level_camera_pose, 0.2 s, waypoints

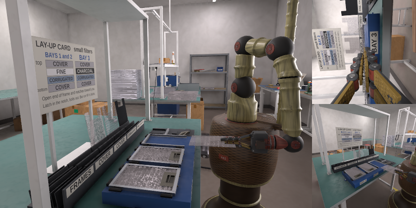R 315 340 912, -96 5 26, 5 100 -1, 0. Base. Camera 1152, 0 17 98, 100 2 0
R579585478404505526505600499000 B500500500

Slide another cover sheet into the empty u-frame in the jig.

R579588478404502528502600500000
